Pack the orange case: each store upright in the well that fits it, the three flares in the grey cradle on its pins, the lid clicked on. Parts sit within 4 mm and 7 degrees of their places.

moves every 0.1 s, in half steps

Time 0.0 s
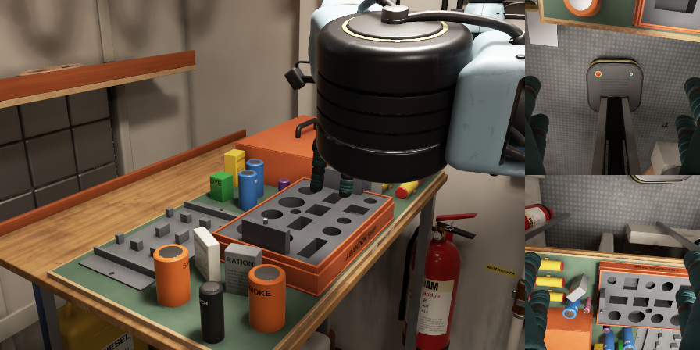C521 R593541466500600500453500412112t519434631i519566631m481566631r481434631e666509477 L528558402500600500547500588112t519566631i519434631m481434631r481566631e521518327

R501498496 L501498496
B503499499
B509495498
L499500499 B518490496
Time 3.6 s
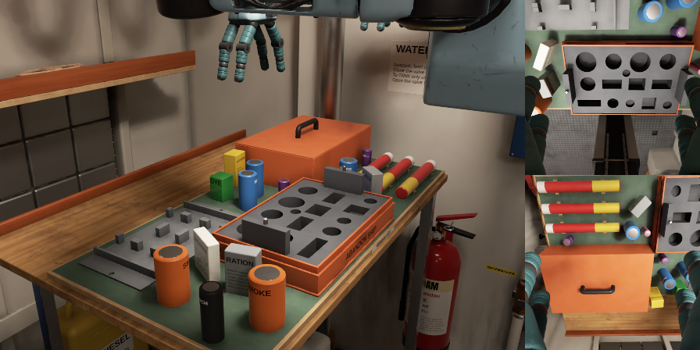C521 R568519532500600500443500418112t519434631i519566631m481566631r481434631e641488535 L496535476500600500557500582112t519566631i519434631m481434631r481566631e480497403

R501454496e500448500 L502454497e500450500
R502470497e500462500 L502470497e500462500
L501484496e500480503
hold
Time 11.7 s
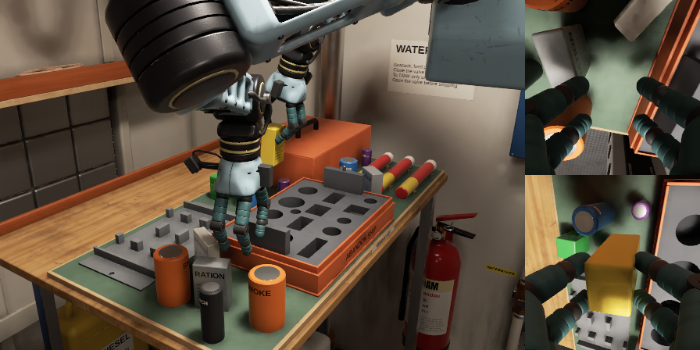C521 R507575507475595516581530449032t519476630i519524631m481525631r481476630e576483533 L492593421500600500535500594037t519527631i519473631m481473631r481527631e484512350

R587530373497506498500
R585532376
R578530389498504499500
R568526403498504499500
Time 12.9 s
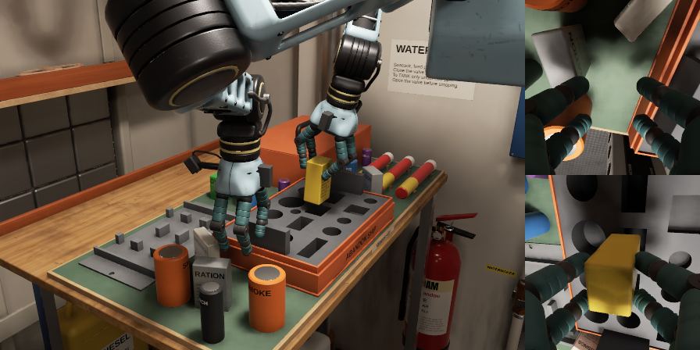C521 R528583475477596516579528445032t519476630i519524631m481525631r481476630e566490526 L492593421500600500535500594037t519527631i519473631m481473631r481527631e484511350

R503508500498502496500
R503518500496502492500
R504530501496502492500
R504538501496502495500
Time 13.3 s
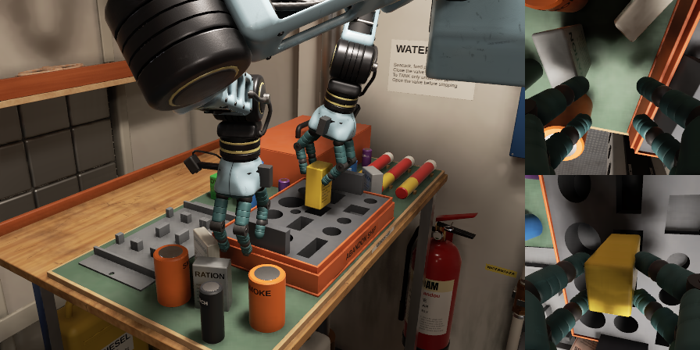C521 R528586475480597514579524444032t519476630i519524631m481525631r481476630e565491526 L492593421500600500535500594037t519527631i519473631m481473631r481527631e484511350

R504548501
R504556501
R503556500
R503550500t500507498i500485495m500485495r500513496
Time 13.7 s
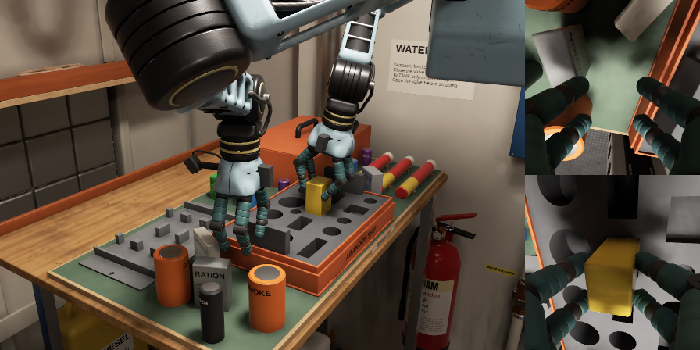C521 R528595475481597514579523444032t519476630i519524631m481525631r481476630e565497525 L492593421500600500535500594037t519527631i519473631m481473631r481527631e484511350

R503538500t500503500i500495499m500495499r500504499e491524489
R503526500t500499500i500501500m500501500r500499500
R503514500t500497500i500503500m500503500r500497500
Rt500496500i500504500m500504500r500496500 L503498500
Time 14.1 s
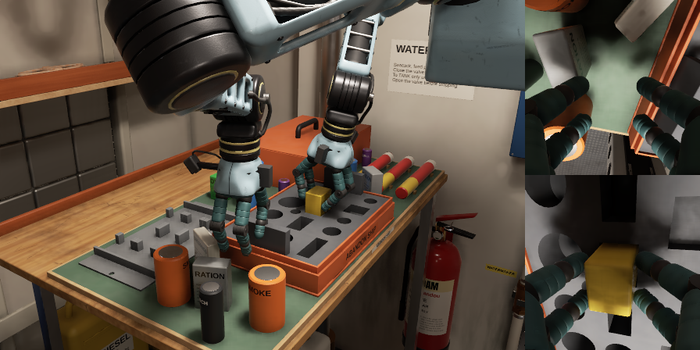C521 R528599475481597514579523444037t519473630i519526631m481527631r481474630e564500524 L492593421500600500535500594037t519527631i519473631m481473631r481527631e484512350

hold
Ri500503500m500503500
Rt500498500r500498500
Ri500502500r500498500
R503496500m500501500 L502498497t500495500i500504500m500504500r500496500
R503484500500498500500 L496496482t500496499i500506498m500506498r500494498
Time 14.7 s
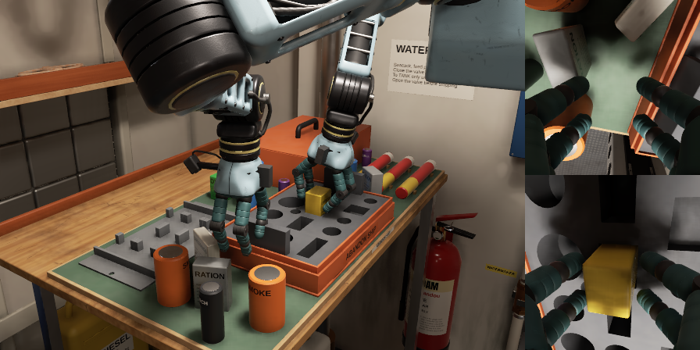C521 R528599475481597514579523444044t519470631i519530631m481530631r481470630e564500524 L492593421500600500535500594036t519526631i519474631m481474631r481526631e484512349

R502468501498494499500 L488492462498498496500t500496500i500504500m500504500r500496500
R502446501496486499500 L474486424493496485500t500496499i500507498m500507498r500493498
R503432502491478499500t500504500i500496500m500496500r500503500 L462484393490494476500t500501500i500499500m500499500r500501500
R506436502491476499500t500503500i500494499m500495499r500505500e526446526 L455486378490492470500t500500501i500499500m500499500r500501500
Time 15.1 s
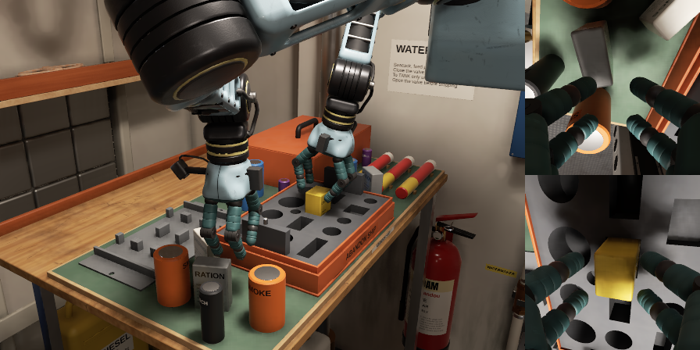C521 R528593475480598511583522448043t519470631i519530631m481530631r481470630e566496526 L488592411506600498534500594025t519521630i519480630m481480630r481520630e487508342

R511452508491476499500i500497500m500497500r500503500e530452524 L457492382490492470500t500501501i500498501m500498501r500502501
R526472526491476496500t500504499i500494499m500494499r500506499e545468533 L466496408492494474500
R541488545489470495500t500500501i500501501m500501501r500500501e578494552 L477502434493496482500
R559496565488464493500t500504500i500493499m500493499r500507499e615508566 L487502463495498489500
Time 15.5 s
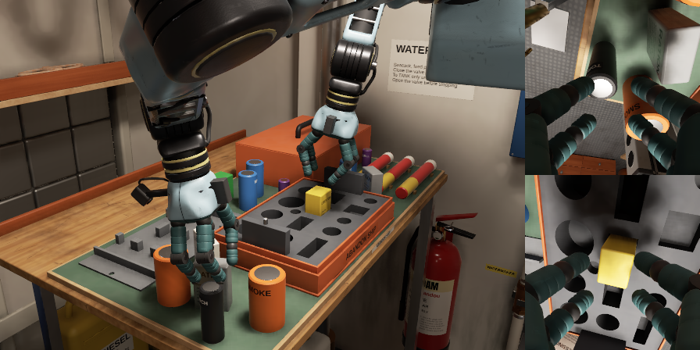C521 R531587478481598503589518459034t519474630i519525630m481525630r481475630e573490532 L482591395521598494530500595029t519522631i519478631m481478631r481522631e492502334

R571498579486458492500t500499501i500502501m500502501r500498501e641516568
R579500585484456491500e654518557
R582500584484454491500e657518543
R582500584484454491500e652516526
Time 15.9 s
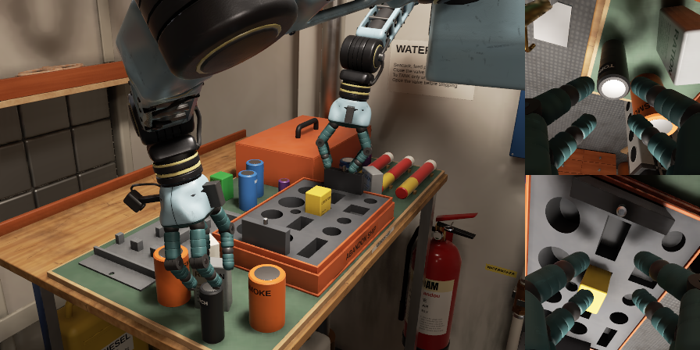C521 R542587490486599491597511480036t519474631i519526631m481526631r481474631e596492542 L482591393523597493530500595029t519522631i519478631m481478631r481522631e492502333

R580502583485454489500i500501500e638520511
R577508581488454489500e623526501
R576516580488454489500e601522494
R569524572489458487500e572518493
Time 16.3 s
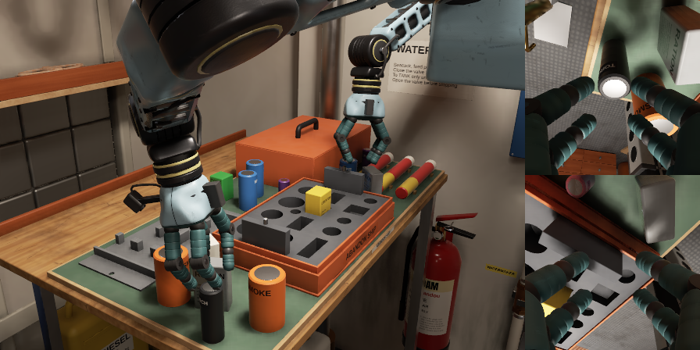C521 R554588503495598481600505503037t519474631i519526631m481527631r481474631e617496543 L482591393523597493530500595029t519522631i519478631m481478631r481522631e492502333

R557528561491462489500
R543524543494472491500
R527518527496480495500
R517510515
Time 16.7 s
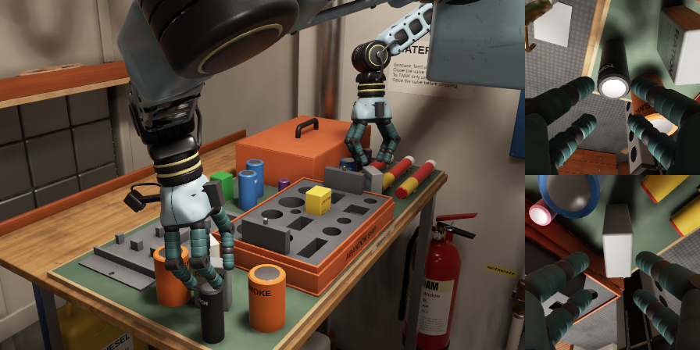C521 R562592511504597477598501520037t519474631i519526631m481527631r481474631e622497542 L482591393523597493530500595029t519522631i519478631m481478631r481522631e492502333

hold
R504502501501498498500
R503500500
hold
